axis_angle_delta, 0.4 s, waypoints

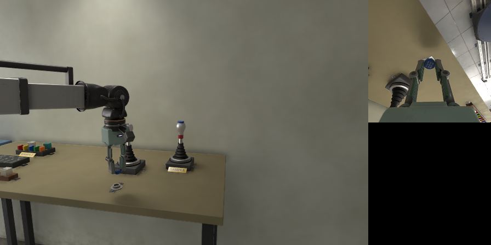R 687 -249 94, 0 0 -100, -89 45 0, 26. Camera 108 -690 368, 92 34 -18, 35 -94 1

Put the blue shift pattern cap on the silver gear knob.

position: 8.3 3.7 10.2; rotation: -0.01 0.00 1.00 27.6; gripper: 1.6
